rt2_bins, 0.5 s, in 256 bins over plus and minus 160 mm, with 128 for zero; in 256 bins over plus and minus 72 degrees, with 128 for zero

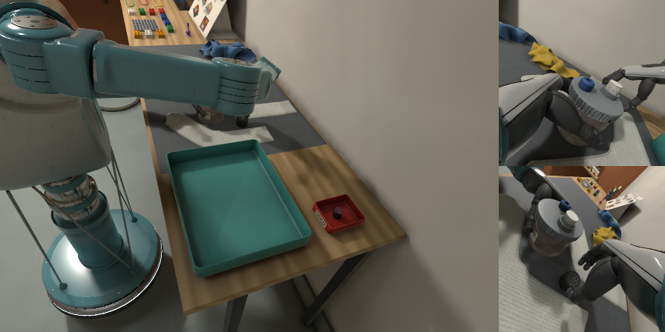R 568 -131 55, 0 0 -100, 35 94 0, 54, tips 15 13 124, 21 81 126, 4 81 126. L 496 -40 43, 39 -84 -37, -91 -42 0, 86, tips 15 6 124, 22 -94 125, 5 -95 125. Base. Camera 50 -762 600, 49 52 -70, 80 -59 11

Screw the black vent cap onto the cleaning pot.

0 128 128 125 128 128 135 112 128 128 128 128 128 128 128 128 128 128 128 128 128 128 128 67 128 128 128 128 128 128 128 128 128 128 128 128
